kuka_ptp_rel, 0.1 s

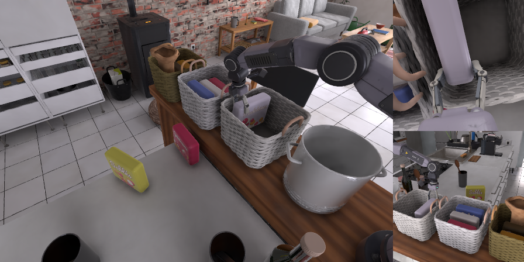R joints 40 68 46 -16 68 105, 429 -432 1177, -19 -18 -97, -66 75 -1, 48. Camera 479 195 1624, 14 -71 -69, -98 -18 -1

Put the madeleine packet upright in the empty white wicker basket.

PTP_REL {A1 -0.01, A2 1.16, A3 -0.52, A4 -0.08, A5 -0.61, A6 0.21}
GRIP(37.8)
